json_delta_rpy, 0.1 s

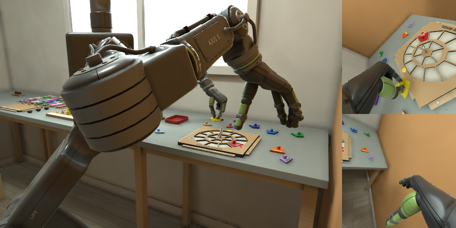R 352 -348 222, 1 1 -100, 100 -1 1, 96, tips 15 -12 123, 21 106 124, 4 106 125, -13 107 122, -28 104 102. L 535 280 75, 2 7 -100, -68 73 3, 1, tips 15 -35 124, 16 -57 126, 7 -45 63, -10 -42 56, -22 -42 51. Base. Camera 20 -823 372, 24 94 -23, 97 -25 0

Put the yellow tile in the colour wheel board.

{"left": {"position": {"x": 3.8, "y": -19.4, "z": 0.5}, "rotation": {"roll": 0.1, "pitch": -0.1, "yaw": -6.4}, "grip": 0.00}}
